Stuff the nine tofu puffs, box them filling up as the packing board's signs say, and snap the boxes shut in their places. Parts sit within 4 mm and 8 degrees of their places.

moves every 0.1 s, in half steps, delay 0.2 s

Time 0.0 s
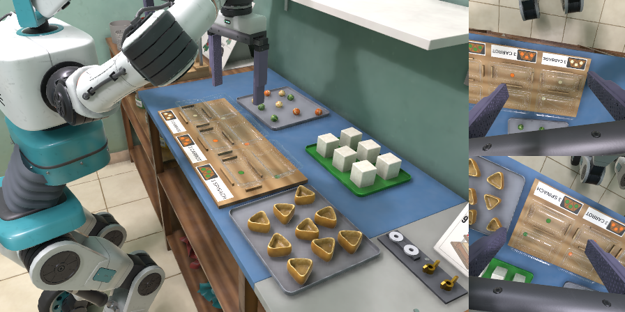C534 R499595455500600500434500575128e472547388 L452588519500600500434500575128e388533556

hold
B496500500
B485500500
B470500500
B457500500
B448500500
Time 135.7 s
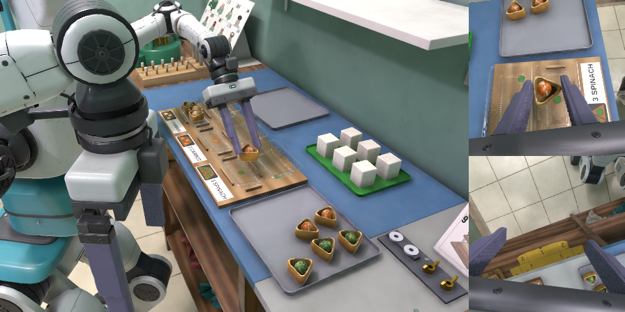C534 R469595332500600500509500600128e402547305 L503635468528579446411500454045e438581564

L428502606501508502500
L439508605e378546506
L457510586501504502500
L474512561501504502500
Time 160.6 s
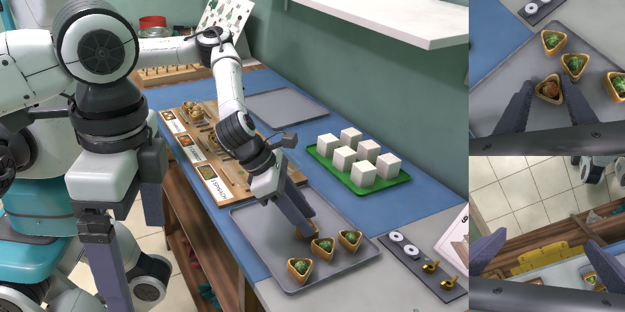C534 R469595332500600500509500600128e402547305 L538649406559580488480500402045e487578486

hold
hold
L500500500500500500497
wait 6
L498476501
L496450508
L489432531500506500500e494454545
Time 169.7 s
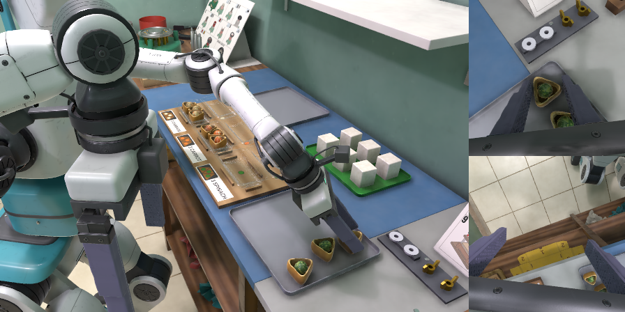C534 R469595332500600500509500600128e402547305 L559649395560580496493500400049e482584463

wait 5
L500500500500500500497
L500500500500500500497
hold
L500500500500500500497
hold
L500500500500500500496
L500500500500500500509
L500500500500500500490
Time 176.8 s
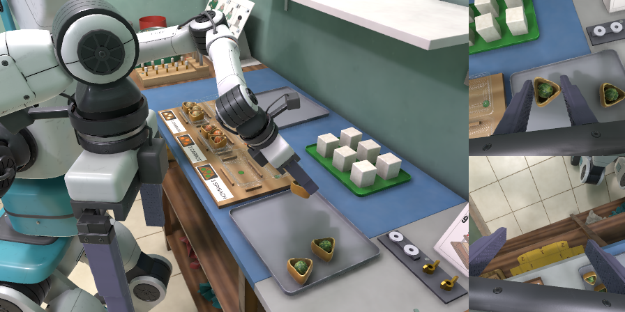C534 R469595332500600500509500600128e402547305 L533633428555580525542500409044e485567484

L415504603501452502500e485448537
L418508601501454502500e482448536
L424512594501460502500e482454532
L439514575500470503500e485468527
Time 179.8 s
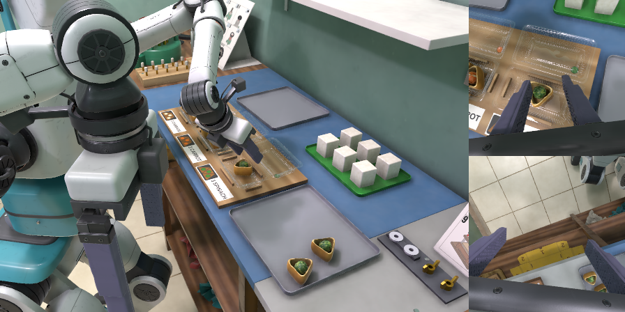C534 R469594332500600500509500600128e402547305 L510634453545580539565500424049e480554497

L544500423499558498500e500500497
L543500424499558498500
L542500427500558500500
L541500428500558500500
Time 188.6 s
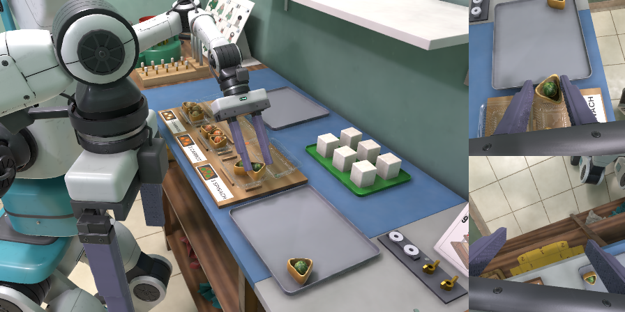C534 R469594332500600500509500600128e402547305 L509635444527579445410501457044e459575551

hold
hold
hold
L500502500
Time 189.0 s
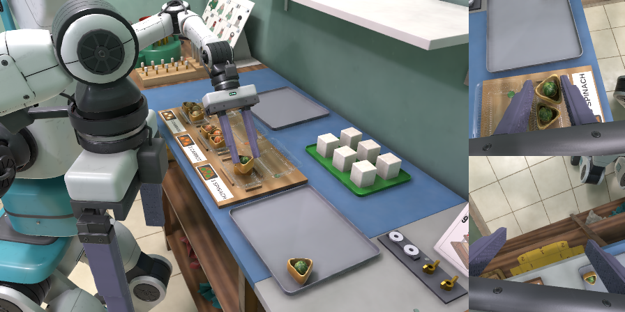C534 R469595332500600500509500600128e402547305 L505636450525580445409500459044e456576554

L502514499
L503526498
L502530499
L498530501e503506498
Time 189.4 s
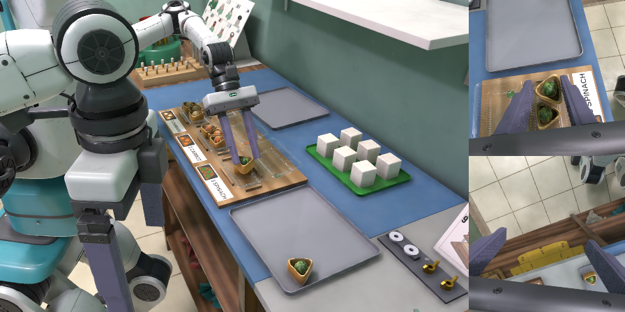C534 R469595332500600500509500600128e402547305 L505639449525580445409500459044e456577554

L500528503e502502499
L500524503
L498516501
hold
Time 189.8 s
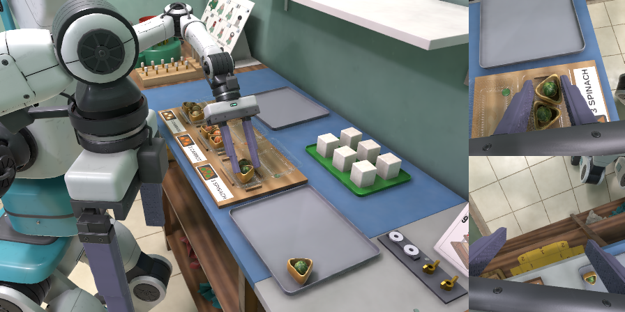C534 R469594332500600500509500600128e402547305 L505645449525580445409500459044e457579554

L500500500
hold
L501498502500500500506
hold
L500500500
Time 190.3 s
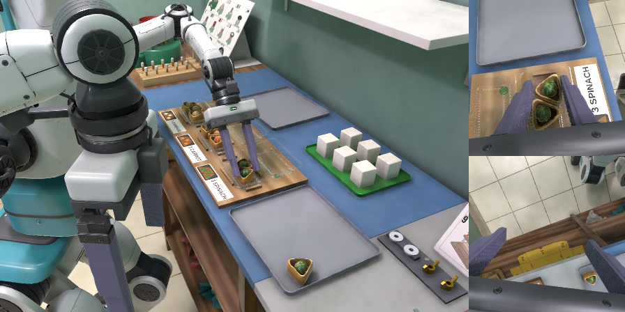C534 R469595332500600500509500600128e402547305 L505646450525580445409500459044e457579554

hold
hold
hold
L500496500
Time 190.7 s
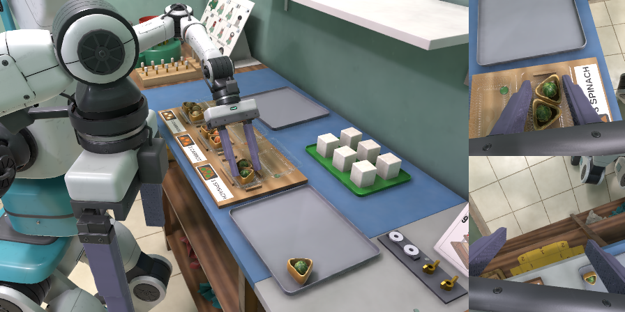C534 R469595332500600500509500600128e402547305 L505646450525580445409500459050e457579554

L502476496
L506460485
L518468448503498500500
L532488407504496502500
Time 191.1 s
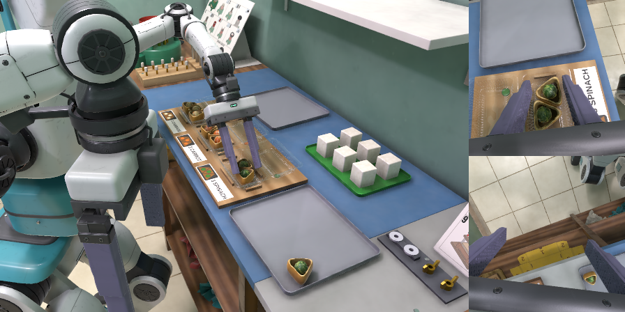C534 R469594332500600500509500600128e402547305 L506641448525580445409500459050e458577553

L538498385505496504500e589472393
L540500381505496504500e579474383
L540500381506494501500e568482375
L540502381506494501500e554488373
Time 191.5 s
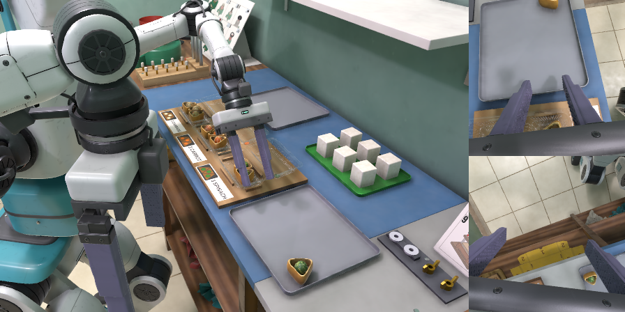C534 R469594332500600500509500600128e402547306 L515640422524583450410500456050e476572531

L540500381504494502500
L540502381504494502500
L539506384504494502500
L538508392503496500500
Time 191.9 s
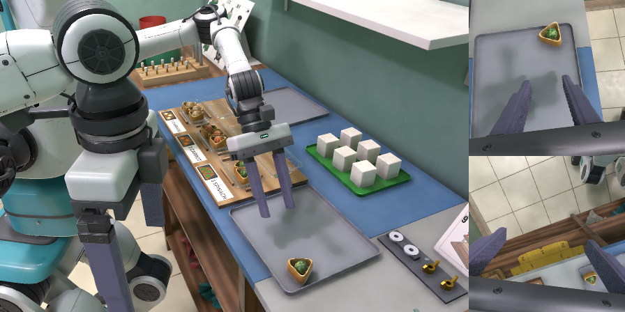C534 R469594332500600500509500600128e402546306 L523640396524586454412500453050e485571502

L531508416503496500500
L520508444
L511504471
hold
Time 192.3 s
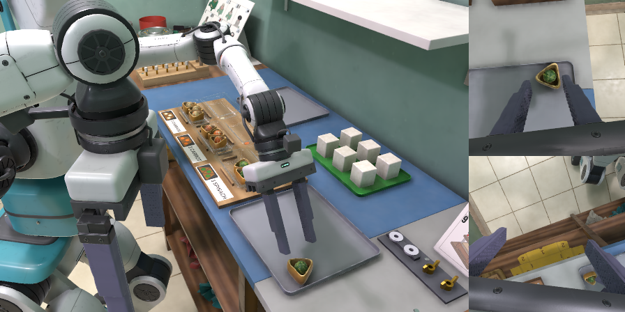C534 R469595332500600500509500600128e402547306 L528642380524587457413500451050e486575480

L503500500
hold
L503502500
L505514496
L507528490
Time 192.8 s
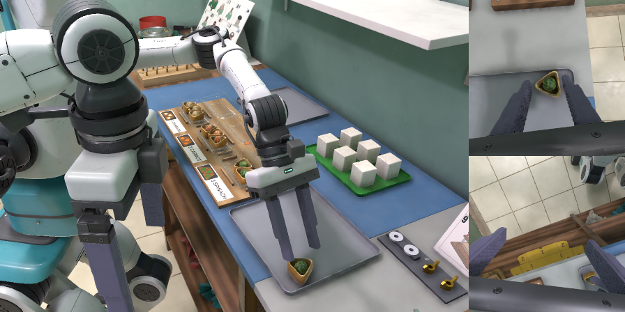C534 R469595332500600500509500600128e402547305 L529642379525587456413500451050e486576479

L507532487
L507528490
L504516495
hold
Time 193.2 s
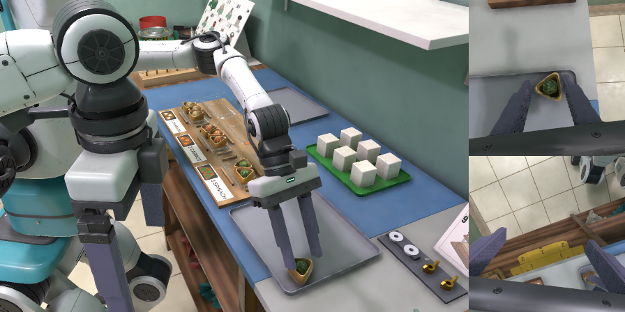C534 R469595332500600500509500600128e402547305 L530648377524587456413500451050e486580475

hold
hold
hold
L501500502500498500496
hold
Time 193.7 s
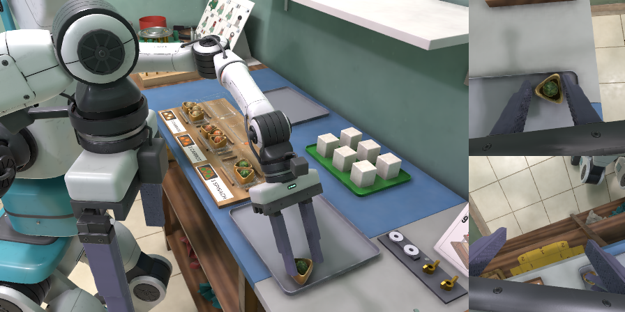C534 R469595332500600500509500600128e402547305 L531649377525586456413500451050e485580475

L500500500
hold
hold
hold
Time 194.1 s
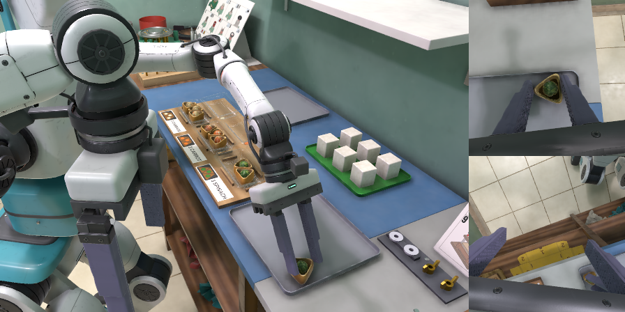C534 R469595332500600500509500600128e402547305 L531649377525586457413500450045e485580475

hold
hold
L500500500500500500497
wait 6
L498476504
L496450511
L489432531500502500500
L480430556
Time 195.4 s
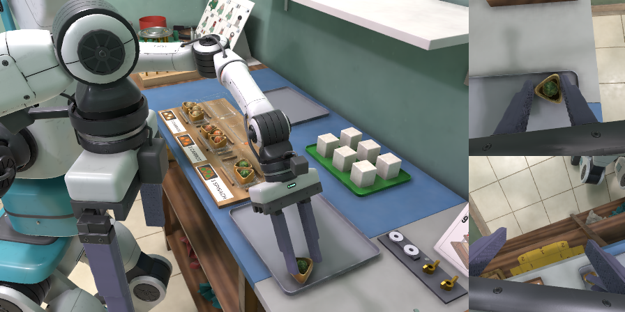C534 R469595332500600500509500600128e402547305 L530646378525586457413500450044e486577477

L470454586500502500500
L461484606500504500500e495470615
L458500616501504502500e487480621
L457502619501504502500e478492623
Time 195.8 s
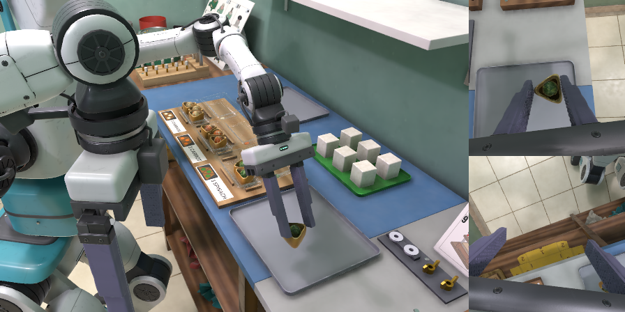C534 R469595332500600500509500600128e402547305 L525634392525586456413500451044e485568497

L456502620501504502500e469498620
L456502620501506502500e458500616
L457502619
L457502619501504502500
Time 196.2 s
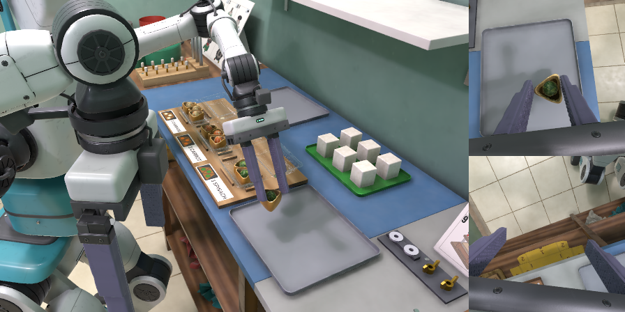C534 R469595332500600500509500600128e402547305 L514634421524586455411501454044e478567524

L457504619502504503500
L457506619502504503500
L459510615501504502500
L461514606501504502500
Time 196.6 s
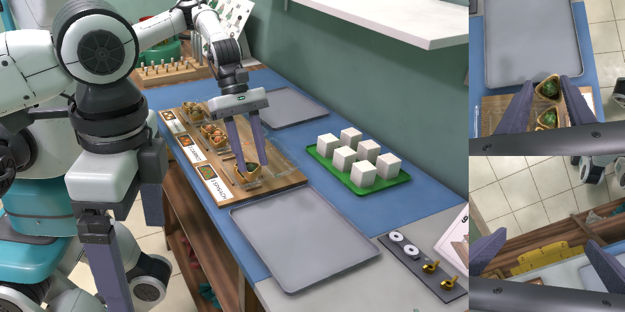C534 R469595332500600500509500600128e402547305 L505634447522586454410500457044e462572547

L468514583501504502500e421524558
L478512557e446516534
L490508530e472506516
hold
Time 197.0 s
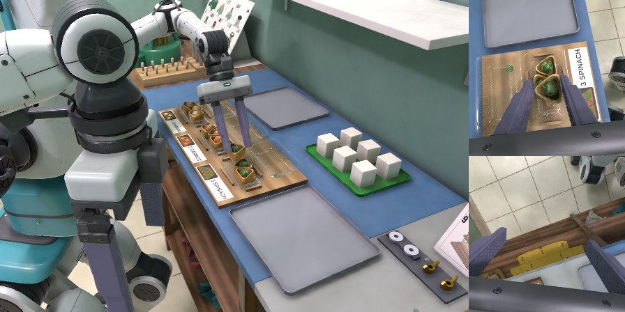C534 R469594332500600500509500600128e402547305 L498636465521586454409500459044e445578561

hold
L500500500
L500502500
L500512503
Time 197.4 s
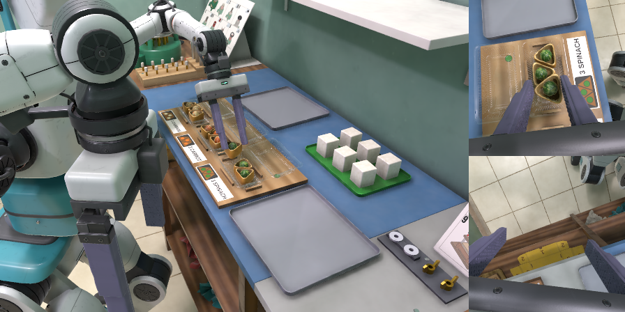C534 R469595332500600500509500600128e402546305 L498637466521586454409500459044e444578561

L500526503
L498530501
L500530500
L502526499
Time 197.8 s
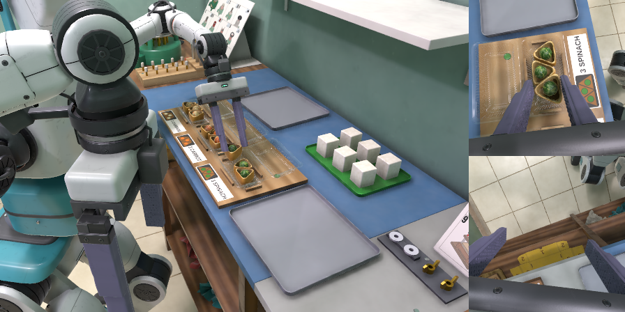C534 R469595332500600500509500600128e402546305 L498641467521587454409500459044e444579561

L499524498
L500514500
hold
hold
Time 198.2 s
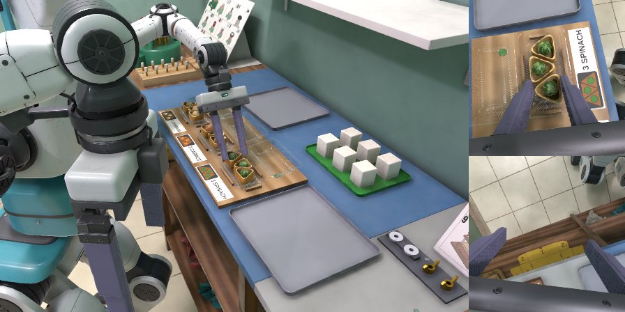C534 R469595332500600500509500600128e402546305 L498646466520587454409500459044e445580561

L500500500
L500500500500500500506
hold
hold
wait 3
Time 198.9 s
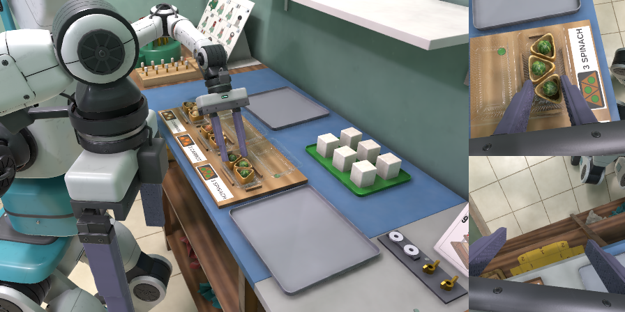C534 R469595332500600500509500600128e402546305 L498646466521587454409500459050e445580561

L500496500
L499476506
L498454514
L494444545499500498500
L489448581496500498500
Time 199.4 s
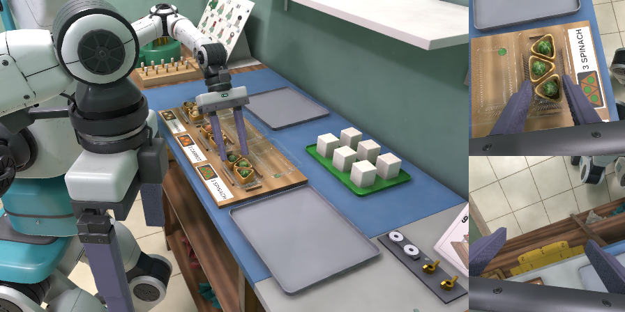C534 R469595332500600500509500600128e402546305 L498641468521586454409500459050e443580562

L485470608494500499500
L483490619496500498500
L484500623496500498500
L484502626496500498500e410538504
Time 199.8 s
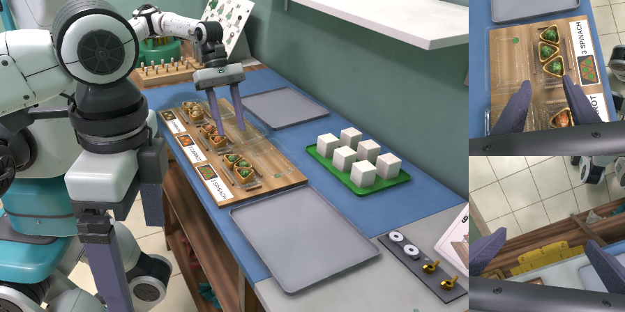C534 R469594332500600500509500600128e402547305 L495634486522585452409500459050e421586569

L484502626496502498500e422534500
L482502625494502499500e441530495
L482502625496500501500e455522494
L484502626497500500500e468518494
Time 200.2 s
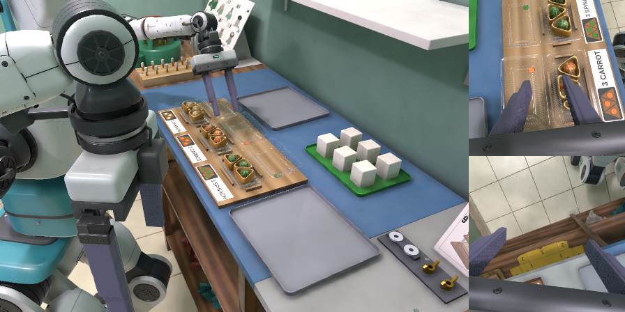C534 R469594332500600500509500600128e402547305 L491633513524582448409501459050e403593569

L484502626498500497500
L484502626496500498500
L484504626497500500500
L485506625497500500500e521494504
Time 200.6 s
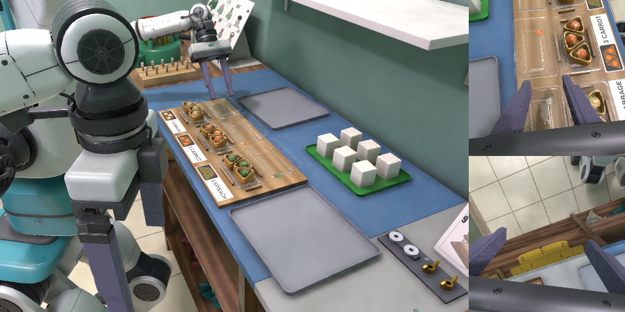C534 R469594332500600500509500600128e402546305 L487633541525579445409500459050e398596568

L484510623497500500500e528494504
L485512615
L490512591500498500500
L493512563
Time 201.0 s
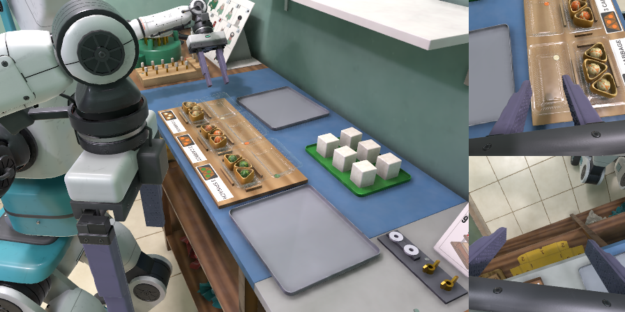C534 R469595332500600500509500600128e402547305 L484634568526577441409500459050e403594569

L497508532
L500504510
hold
hold
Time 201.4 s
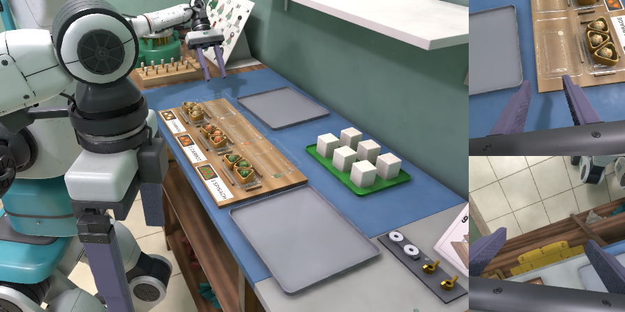C534 R469594332500600500509500600128e402547305 L482636579527576441409500459050e408592570

L502518499500500500460
L502538496500500500460
L504550495500500500460
L505552494
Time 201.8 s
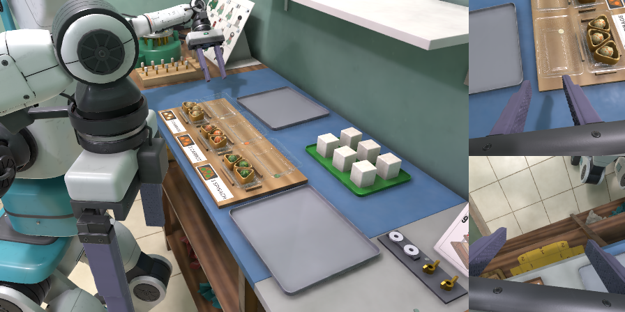C534 R469595332500600500509500600128e402547305 L482639579526577441409500459050e407592570

L505548494500500500475
L504542492
L506524485
L510506477
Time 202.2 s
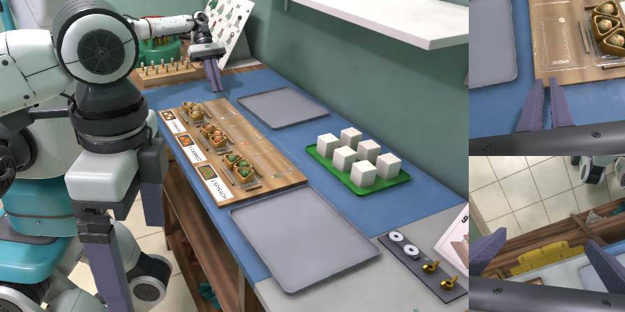C534 R469595332500600500509500600128e402547305 L483650577526576441409500459010e407592570

L508498484
L502496496
L498486501
L496476501e494508499
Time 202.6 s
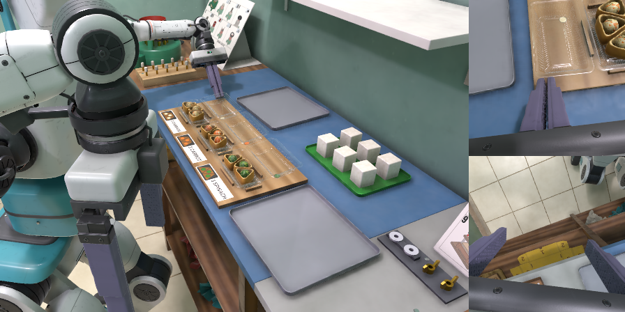C534 R469595332500600500509500600128e402547305 L485651574526577441409500459004e406592570

L490464497e485514497
L484458492e482508499
L472454486e470506498
L459456483e461512495
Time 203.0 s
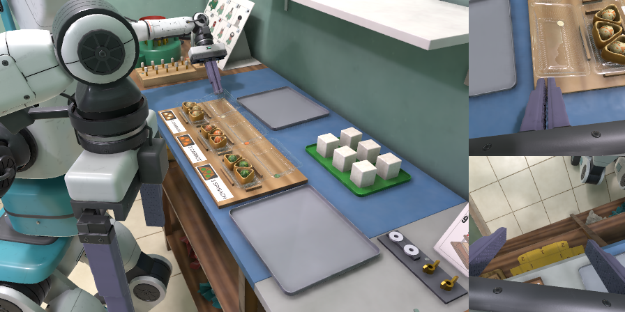C534 R469594332500600500509500600128e402546305 L483645573527577441409500459004e403594569

L450464478e450518491
L442476474e445520487
L438492472
L441508472
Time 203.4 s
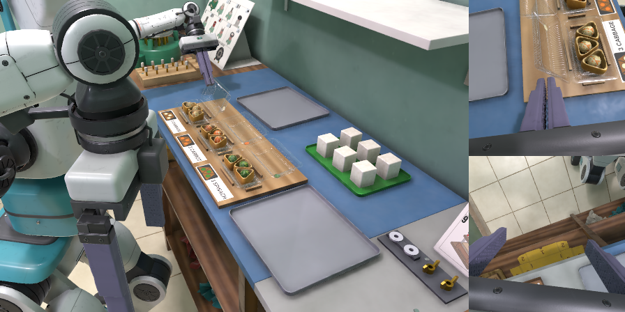C534 R469594332500600500509500600128e402546305 L472636568526577442409500459004e392597567

L446520476e443500481
L457526480e451496482
L473522488
L488510494
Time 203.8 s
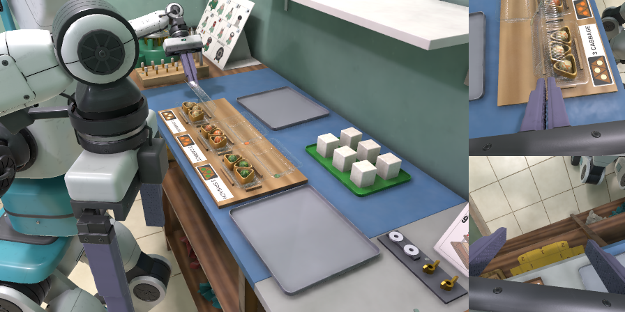C534 R469595332500600500509500600128e402547305 L460640563527577442409500459004e380599563

L500474500
L507440502e512476509
L515432496e513466510
L514442489
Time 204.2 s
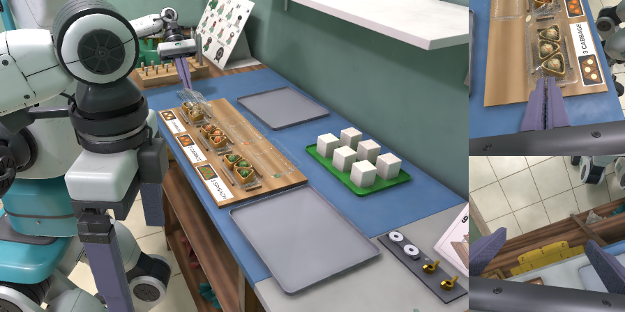C534 R469594332500600500509500600128e402546305 L459637563527577441409500459004e379597563

L510466490
hold
hold
hold
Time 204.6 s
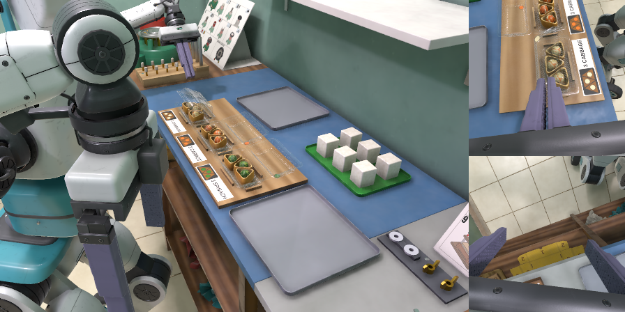C534 R469595332500600500509500600128e402547306 L462627561526577442409500459004e381594564

L513500465
L522500427
L519510413
L508522415e479514489
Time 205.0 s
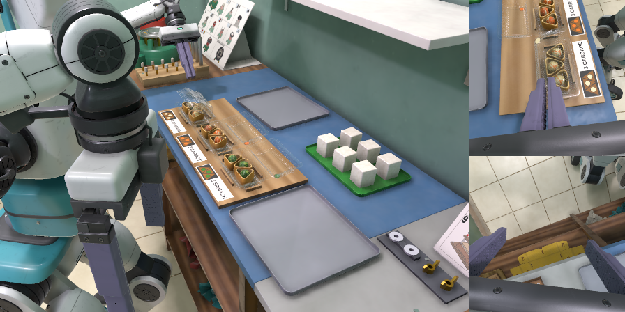C534 R469594332500600500509500600128e402547306 L464627553526577441409500459004e380594563

L493532435e473518485
L484538459499500498500e469512483
L483538481
L487530493
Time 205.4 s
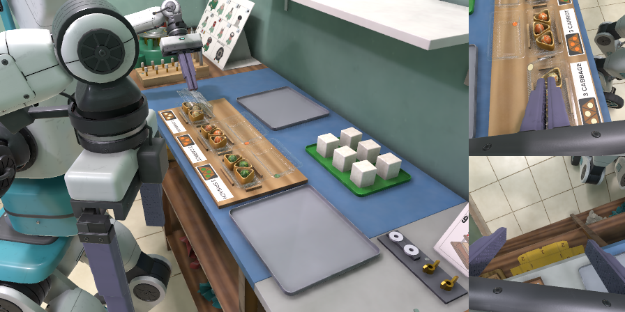C534 R469595332500600500509500600128e402546305 L464633539526577442409500459004e374596560

L493522498
L497514500
L499512498
L500510500
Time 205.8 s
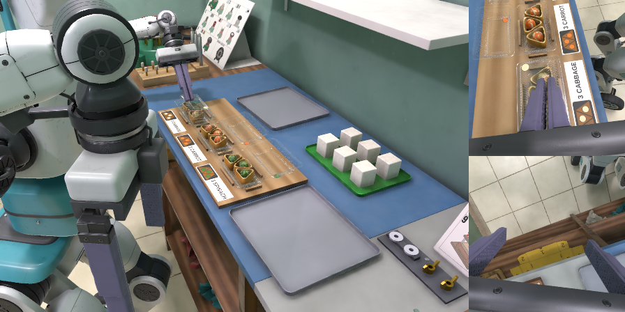C534 R469595332500600500509500600128e402546305 L462638538526576441409500459004e372597559

L500512500
L500516500
L499520498
L499522498
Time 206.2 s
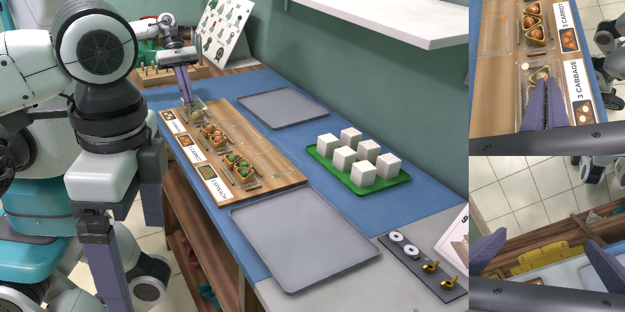C534 R469595332500600500509500600128e402546305 L462639538527576441409500459004e372597559

L500520500
hold
hold
L502498499
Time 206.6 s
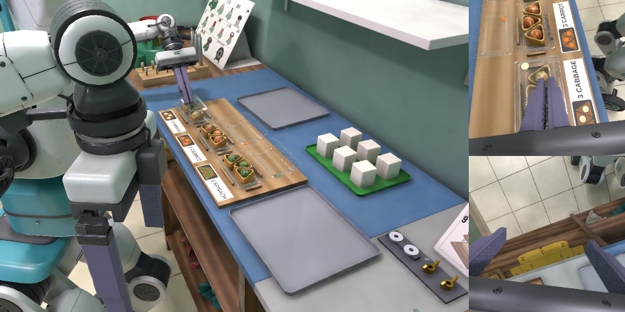C534 R469595332500600500509500600128e402546305 L462640538527576441409501459004e371597559

L510480500
L543474500e540494522
L574480501e572490535
L594492501e584484537
